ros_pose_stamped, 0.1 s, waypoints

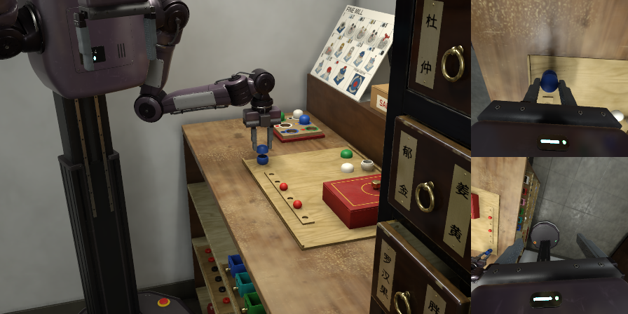R 523 -126 1341, 0 0 -100, 0 -100 0, 110. L 219 445 931, 0 0 -100, 42 91 0, 37. Base. Camera 1365 -494 1521, -74 54 -39, 60 80 -4
right_pose: {position: {x: 0.5226, y: -0.1256, z: 1.3412}, orientation: {x: 1.000, y: 0.000, z: -0.001, w: 0.001}}
right_gripper: {position: 0.1100}
left_pose: {position: {x: 0.2189, y: 0.4449, z: 0.9306}, orientation: {x: -0.213, y: -0.977, z: 0.002, w: 0.000}}
left_gripper: {position: 0.0374}
base: {forward: 0.0000, left: 0.0000, turn_left: 0.000}

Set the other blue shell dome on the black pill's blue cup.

right_pose: {position: {x: 0.5224, y: -0.1250, z: 1.3414}, orientation: {x: 1.000, y: 0.000, z: 0.000, w: 0.000}}
left_pose: {position: {x: 0.2189, y: 0.4444, z: 0.9160}, orientation: {x: -0.209, y: -0.978, z: 0.002, w: 0.000}}
left_gripper: {position: 0.0357}
base: {forward: -0.0001, left: 0.0000, turn_left: 0.000}
